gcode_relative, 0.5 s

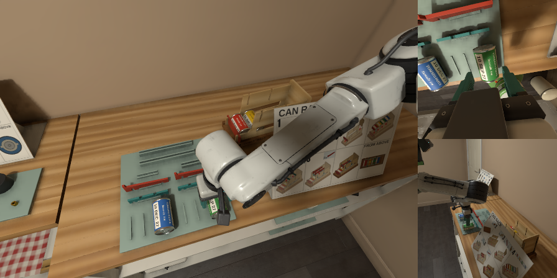R 675 59 86, 0 0 -100, -18 -98 0, 66. Base. Camera 510 163 604, 56 -27 -79, -43 -90 0

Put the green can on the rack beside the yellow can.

G91 G1 X-0.9 Y-2.1 Z-36.3
